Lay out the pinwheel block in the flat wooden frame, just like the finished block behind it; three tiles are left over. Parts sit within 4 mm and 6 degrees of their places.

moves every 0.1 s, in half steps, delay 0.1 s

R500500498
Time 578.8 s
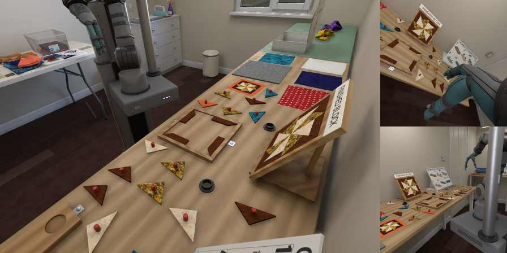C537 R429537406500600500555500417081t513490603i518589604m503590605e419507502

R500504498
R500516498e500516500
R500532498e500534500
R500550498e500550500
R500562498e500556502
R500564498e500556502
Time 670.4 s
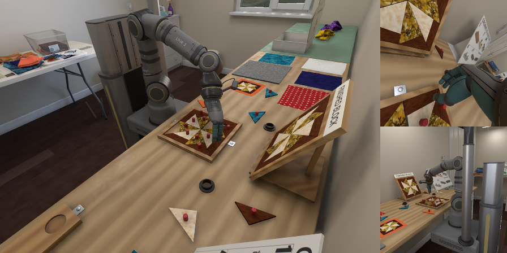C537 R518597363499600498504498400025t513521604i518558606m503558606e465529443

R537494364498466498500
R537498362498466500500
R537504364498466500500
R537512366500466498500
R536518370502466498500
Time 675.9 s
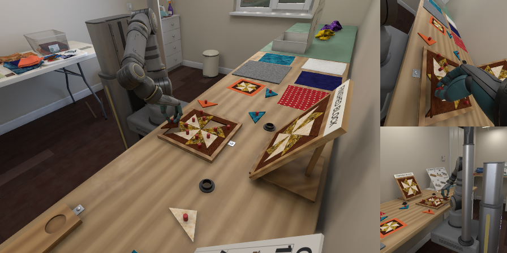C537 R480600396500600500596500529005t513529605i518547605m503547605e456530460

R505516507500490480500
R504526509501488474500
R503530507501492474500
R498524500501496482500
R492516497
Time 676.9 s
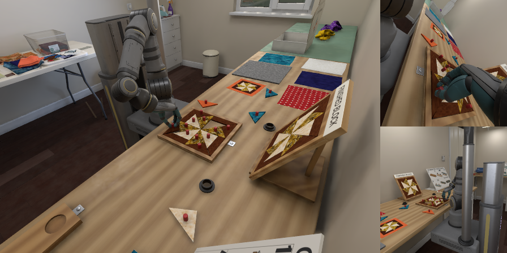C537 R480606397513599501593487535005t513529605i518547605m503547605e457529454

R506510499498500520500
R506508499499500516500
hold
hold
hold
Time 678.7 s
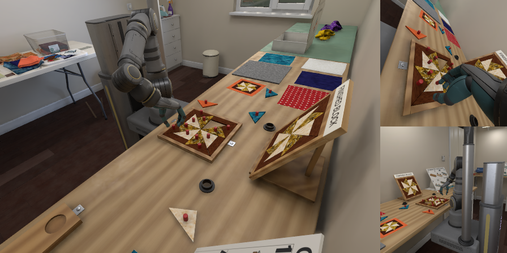C537 R482596381503600500599497516024t513521605i518558606m503558605e459529449

R517498375500544502500
R517500375500544502500
R519500375500544500500
R519500375500546500500
R517502375498546500500
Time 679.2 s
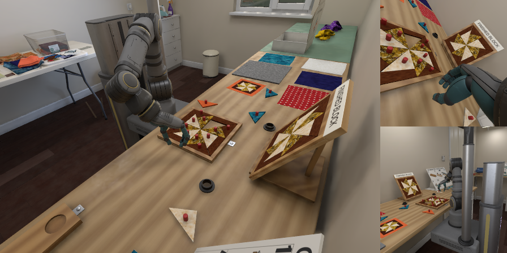C537 R486596355502600500599498484024t513521605i517557606m503558605e465532432

R517502375498546502500
R517502375498546502500
R519504375500546502500
R519512375500544500500
R518518379500544500500
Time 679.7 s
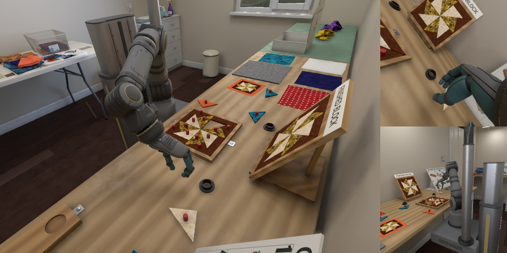C537 R490596332500600500590500456024t513521605i517557606m503558605e469537419

R514526389498540500500
R513532405498534500500
R509536430498526500500
R506534456
R502522478500508502500
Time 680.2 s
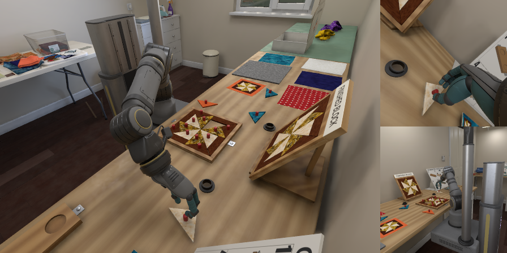C537 R493602312501600501576500435024t513521605i517557606m503558605e473548405

hold
hold
hold
hold
R500514500t500506500i500494500m500495500
R500524500
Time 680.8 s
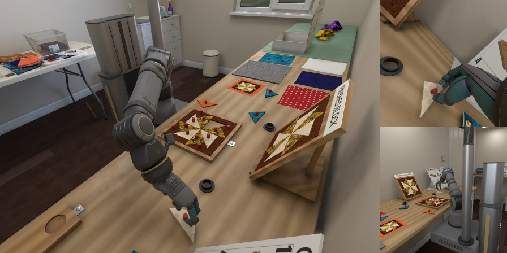C537 R493605310500600500575500434023t513521605i517556606m503557605e474550403

R500530500t500506500i500494500m500495500
R500522500t500506500i500494500m500494500
R500514502t500505500i500495500m500495500
R500506500t500502500i500498500m500499500
R500502500t500504498i500496498m501500499
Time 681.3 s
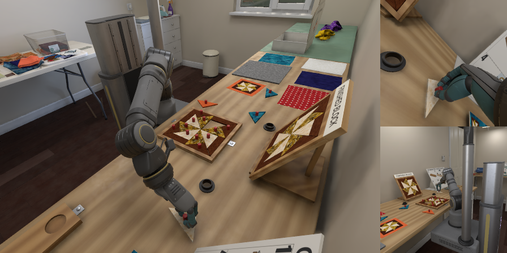C537 R493609310500600500575501434008t513529605i517549606m503549606e474551402

hold
Rt501506498i500495498m500498499
R502498500
R502486500i500497500m500497500
R502472502
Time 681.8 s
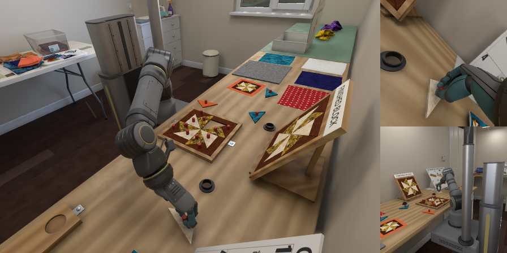C537 R493609310500600500575501434005t513531604i518547605m503549605e474551402

R505452517498494500500
R511442539498486500500t500504499m500497499
R522444571500476500500
R529452599500466500500
R535470618502460500500
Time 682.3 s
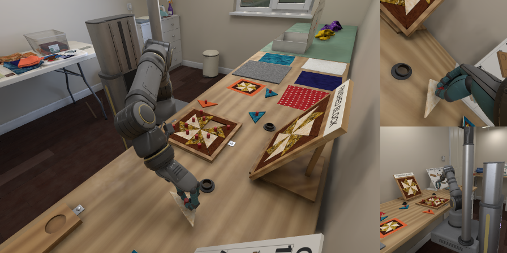C537 R495599320500600499582500442005t513531604i518547605m503549605e473543410

R536484627502456500500
R537494629502454500500
R537498629502454500500
R537500629502454500500
R537500629502454500500
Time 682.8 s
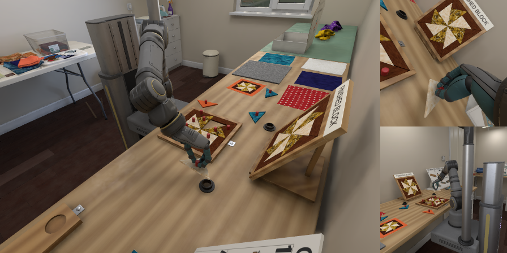C537 R503597347500600499596500471005t513531604i518547605m503549605e469533428

R537500631502454500500
R537500631502454500500
R537500629502454500500
R537500629502454500500
R537500629502454500500t499503499
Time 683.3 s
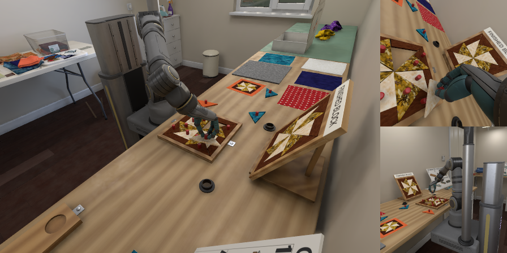C537 R510596374500600500600500504005t513531604i518547605m503549605e464529443

R538502627502456500500
R534506614502460500500
R529512599502466500500
R521518573502474500500
R514520547500482500500
